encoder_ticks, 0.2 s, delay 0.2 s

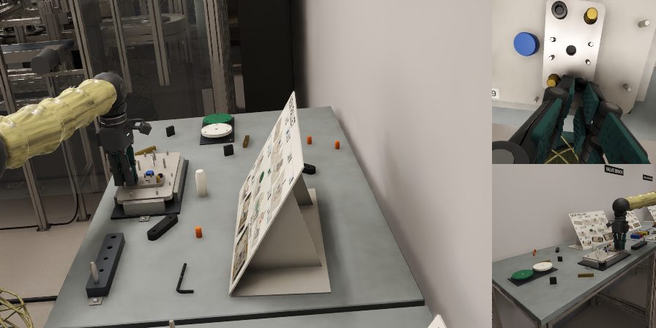R joints 113 76 65 129 -88 -84 90, 553 -368 71, 1 0 -100, -62 -78 -1, 12. Torso joints 613. Base. Camera 227 -1653 672, 42 80 -42, 86 -50 -8
3330,2912,2788,3510,1047,1095,3067,12,613,0,0,2048

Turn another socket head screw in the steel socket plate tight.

3341,2922,2779,3512,1045,1090,2835,27,613,0,0,2048
